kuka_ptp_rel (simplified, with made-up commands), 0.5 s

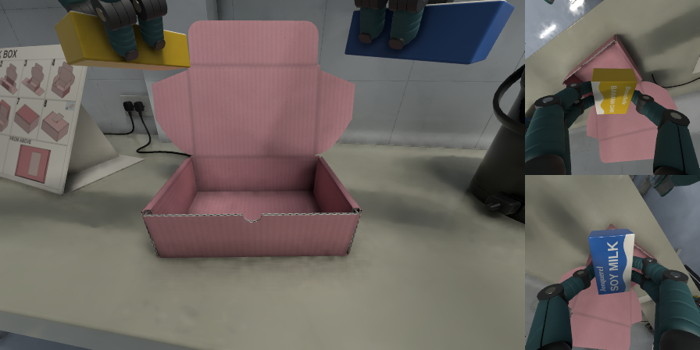R joints 121 68 -91 120 111 -70 -56, 387 -110 248, 16 16 -97, -65 76 2, 42, tips 0 -30 145, 12 29 146, -12 30 146. L joints 124 72 -97 127 104 -62 -51, 389 115 243, 28 -20 -94, 62 78 2, 47, tips 0 33 146, 12 -31 146, -12 -31 146. Torso joints 489. Base. Head 0 27. Camera 199 0 216, 89 0 -46, 0 -100 0

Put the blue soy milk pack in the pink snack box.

R: PTP_REL {A1 -11.57, A2 -16.05, A3 1.58, A4 -19.77, A5 1.53, A6 -1.62, A7 -39.91}
R: GRIP(27.3)
L: PTP_REL {A1 -14.51, A2 -8.01, A3 1.44, A4 -13.99, A5 3.11, A6 7.69, A7 -43.44}
L: GRIP(32.1)
